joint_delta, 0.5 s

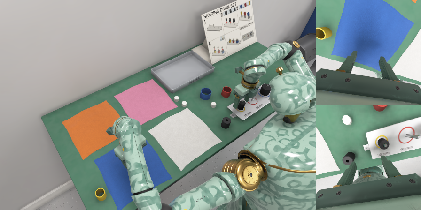R joints 128 26 -79 123 -107 120 -119, 399 -71 115, 0 -1 -100, -3 -100 1, 65. L joints 140 88 -95 103 161 -151 89, 439 498 116, 0 -2 -100, 14 -99 2, 59. Torso joints 129. Base. Camera 27 675 958, 53 -38 -76, -58 -82 0

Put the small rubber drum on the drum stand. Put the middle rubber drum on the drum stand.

R490398491450485476545500 L460510533279395492265500 B500500500
